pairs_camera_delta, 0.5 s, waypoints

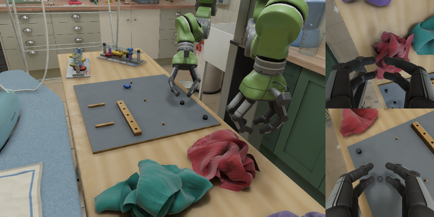R 76 -58 900, -5 99 -10, -100 -5 0, 26, tips 18 -21 147, 18 21 146, -18 21 146, -18 -21 146. L 215 50 596, -5 87 49, -99 1 -10, 17, tips 18 16 131, 18 -16 131, -18 -16 130, -18 16 130. Base. Camera 454, 4 -87 -49

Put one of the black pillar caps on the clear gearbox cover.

R: position x=-1 y=+24 z=+14 grip=+1 index index_x=+0 index_y=+0 index_z=+0 middle middle_x=+0 middle_y=+0 middle_z=+0 ring ring_x=+0 ring_y=+0 ring_z=+0 | L: position x=+0 y=+1 z=+1 grip=+1 thumb thumb_x=+0 thumb_y=+0 thumb_z=+0 index index_x=+0 index_y=+0 index_z=+0 middle middle_x=+0 middle_y=+0 middle_z=+0 ring ring_x=+0 ring_y=+0 ring_z=+0 | base forward=+0 left=+0 turn_left=+0.0
